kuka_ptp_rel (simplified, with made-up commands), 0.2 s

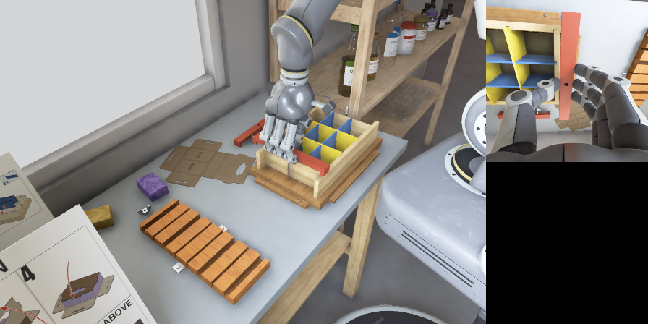R joints -5 19 9 130 -8 36 -102, 450 108 133, 0 6 -100, -27 96 6, 20, tips 0 -24 175, 30 20 178, 0 20 178, -30 19 178. Torso joints 804. Camera -114 569 675, 67 -39 -62, -55 -84 -6

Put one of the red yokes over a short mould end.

PTP_REL {A1 0.17, A2 0.58, A3 0.04, A4 -0.64, A5 -0.35, A6 0.73, A7 -0.72}
GRIP(5.0)
